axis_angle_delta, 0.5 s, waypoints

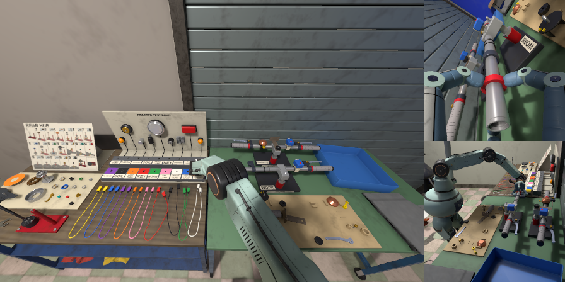R 557 30 112, 5 -99 -14, -4 14 -99, 28, tips 0 -22 129, 19 12 131, -19 10 130. Base. Camera 57 210 739, 77 -2 -64, -3 -100 0

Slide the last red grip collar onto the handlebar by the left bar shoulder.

position: 0.1 -1.1 -0.1; rotation: 0.17 -0.50 -0.85 0.3; gripper: 1.3; thumb: 0.0 0.4 -0.1; index: -0.7 -0.4 -0.4; middle: 0.7 -0.3 -0.3
base: 0.0 0.0 0.0
